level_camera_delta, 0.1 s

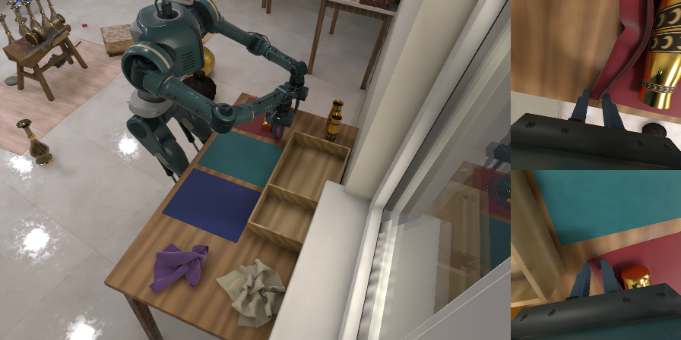R 166 1075 1137, 1 100 -1, -92 1 39, 20. L 244 1075 1318, 2 100 -1, -92 2 39, 24. Base. Camera 1102, 5 76 65, 100 -6 0

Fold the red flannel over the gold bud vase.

R500500500500500500496 L500500500500500500496 B500500500
